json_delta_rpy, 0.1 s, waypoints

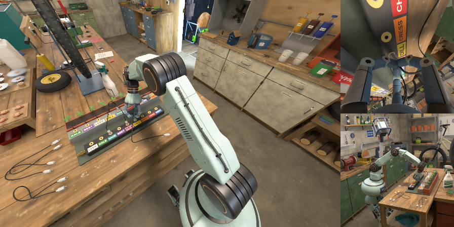R 498 94 955, -40 37 -84, -64 54 54, 0, tips 0 -6 131, 8 4 134, -9 4 133. Base. Camera 35 165 1509, 50 -37 -78, -60 -80 0

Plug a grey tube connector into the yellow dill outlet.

{"arm": {"position": {"x": -1.1, "y": 0.6, "z": 4.4}, "rotation": {"roll": 0.3, "pitch": -0.4, "yaw": 0.0}, "thumb": {"thumb_x": 0.0, "thumb_y": 8.4, "thumb_z": -5.6}, "index": {"index_x": -16.8, "index_y": -9.0, "index_z": -14.7}, "middle": {"middle_x": 15.4, "middle_y": -7.4, "middle_z": -13.5}}, "base": {"forward": 0.2, "left": -0.1, "turn_left": 0.0}}
